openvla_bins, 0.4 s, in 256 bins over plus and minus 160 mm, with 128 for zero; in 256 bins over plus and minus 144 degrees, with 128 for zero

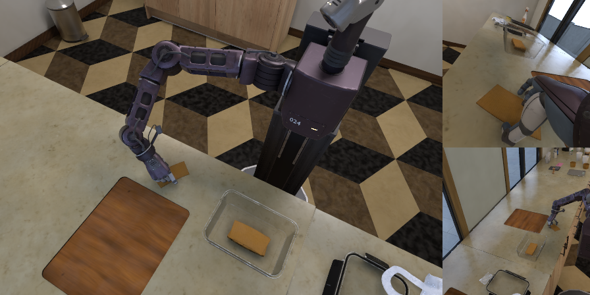R -176 92 935, 24 38 89, 53 72 -45, 41, tips 13 3 97, 13 75 98, 5 36 62, -8 34 55, -18 33 50. Camera 841, 5 -56 -83

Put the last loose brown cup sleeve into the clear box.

128 128 128 128 128 128 58 129 137 128 129 118 127 128 128 126 128 128 126 129 128 127
